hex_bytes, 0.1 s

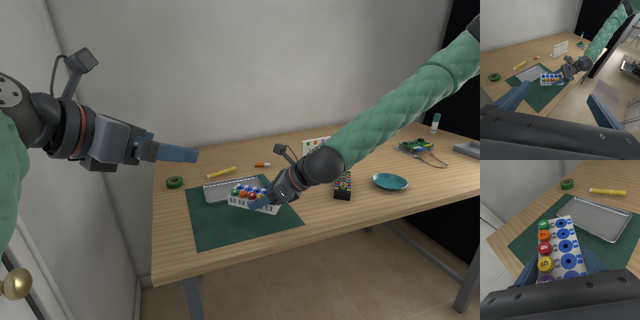R 27 399 598, -71 62 34, 43 0 90, 70. L -128 145 380, 57 46 68, 76 3 -65, 110. Camera 470, -3 42 91, 100 6 0

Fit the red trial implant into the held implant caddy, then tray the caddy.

8228437F48B97F277674E80279B9207A17C783A5D1
